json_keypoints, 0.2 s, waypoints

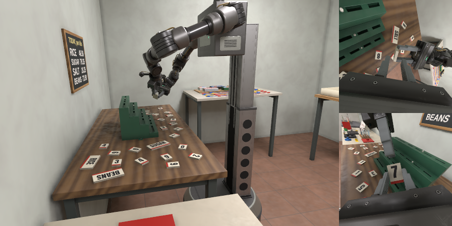R 438 -123 179, 52 81 -28, 84 -42 34, 35. L 446 -73 217, -3 -66 -75, -54 -62 57, 31. Base. Camera 520 1291 419, -11 -96 -25, -99 13 -4
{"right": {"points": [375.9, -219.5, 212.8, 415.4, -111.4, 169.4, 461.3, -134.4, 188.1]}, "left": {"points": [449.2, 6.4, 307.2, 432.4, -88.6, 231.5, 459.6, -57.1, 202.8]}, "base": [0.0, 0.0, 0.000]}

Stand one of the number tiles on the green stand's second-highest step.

{"right": {"points": [376.2, -219.5, 212.8, 419.8, -113.5, 171.0, 457.4, -132.3, 186.3]}, "left": {"points": [450.1, 1.0, 301.7, 432.9, -94.2, 226.3, 460.3, -63.0, 197.6]}}
